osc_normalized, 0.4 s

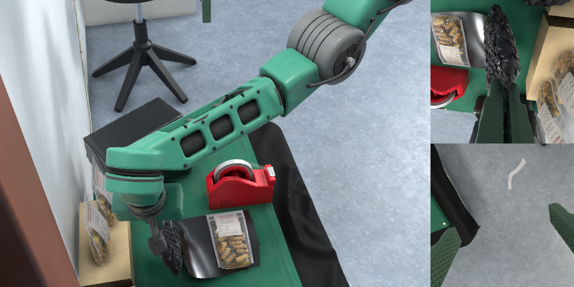R 253 -279 266, 0 0 -100, 0 -100 0, 104. L 387 416 225, -6 -30 -95, 100 -8 -3, 3. Base. Camera 320 990 1005, -5 -70 -71, -100 8 -1

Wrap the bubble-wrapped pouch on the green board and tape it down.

[0.000, 0.000, 0.000, 0.000, 0.000, 0.000, -1.00, -0.126, -0.104, 0.290, 0.118, -0.042, -0.454, 0.96, 0.000, 0.000, 0.000]
